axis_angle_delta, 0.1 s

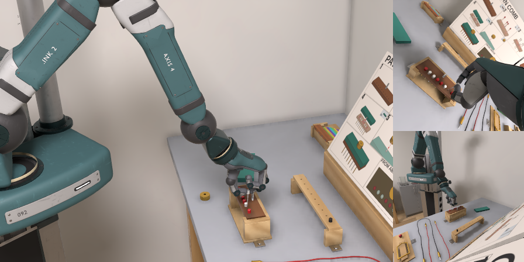R 282 453 100, 0 0 -100, 46 89 0, 0, tips 17 36 106, 19 55 107, 6 44 65. Base. Camera 1064 -379 837, -67 59 -44, 68 73 -6

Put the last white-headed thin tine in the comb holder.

position: 0.1 0.1 -0.2; rotation: 0.69 0.18 -0.70 0.7; thumb: 0.1 0.2 -0.1; index: 0.1 -0.2 -0.1; middle: 0.0 -0.1 0.0
base: 0.0 0.0 0.0
